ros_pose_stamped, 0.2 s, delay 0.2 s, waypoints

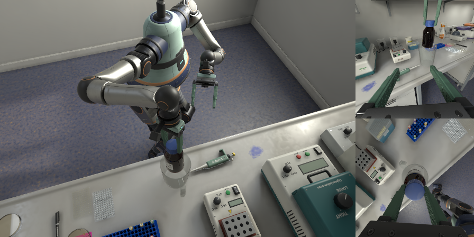R 362 -495 1169, 10 -8 -99, -99 10 -11, 46. L 360 -218 1084, 33 -90 -29, -94 -35 0, 80. Camera 551 -821 1891, -26 50 -83, 89 46 0
right_pose: {position: {x: 0.3617, y: -0.4953, z: 1.1693}, orientation: {x: -0.669, y: 0.740, z: -0.064, w: 0.010}}
right_gripper: {position: 0.0456}
left_pose: {position: {x: 0.3602, y: -0.2184, z: 1.0836}, orientation: {x: 0.661, y: -0.458, z: 0.487, w: 0.340}}
left_gripper: {position: 0.0800}

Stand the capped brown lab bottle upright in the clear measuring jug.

right_pose: {position: {x: 0.3715, y: -0.5008, z: 1.0910}, orientation: {x: -0.670, y: 0.742, z: -0.022, w: -0.005}}
right_gripper: {position: 0.0361}
left_pose: {position: {x: 0.3605, y: -0.2190, z: 1.0840}, orientation: {x: 0.661, y: -0.459, z: 0.488, w: 0.339}}
